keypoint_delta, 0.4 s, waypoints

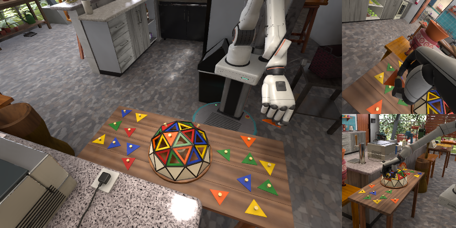R 419 554 505, 5 100 -5, -9 -5 -99, 1, tips 24 49 154, 26 80 156, 9 63 91, -14 59 82, -31 58 74. Base. Camera 789, -3 70 71, 100 4 0

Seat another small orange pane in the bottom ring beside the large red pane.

R448423516506499480492499494t500503499i501497498m500500500r500500500l501500500
